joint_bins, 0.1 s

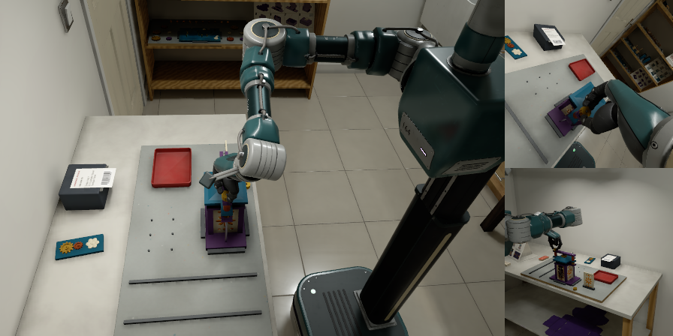R joints 91 15 -100 96 72 -113 151, 512 -22 236, 0 0 -100, 31 -95 0, 17, tips 15 32 124, 24 63 125, 6 64 125, -10 40 63, -21 39 56. Torso joints 788. Base. Camera 609 552 916, -18 -68 -71, -98 20 6

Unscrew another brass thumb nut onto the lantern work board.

128 128 128 128 128 128 128 5 128 128 128 128 128 128 128 128 128 128 128 127 128 128 127 128 128 128 128
